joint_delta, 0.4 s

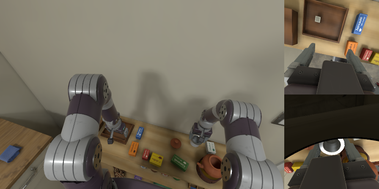R joints -1 50 20 81 -1 30 1, 510 -185 97, 0 0 -100, 0 -100 0, 71. L joints 16 12 46 108 -24 1 7, 385 281 149, 21 7 -98, -1 -100 -7, 94. Torso joints 838. Base. Camera 23 24 868, 69 21 -69, 29 -96 0

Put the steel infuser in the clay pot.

R521356493598501557478490 B500500500
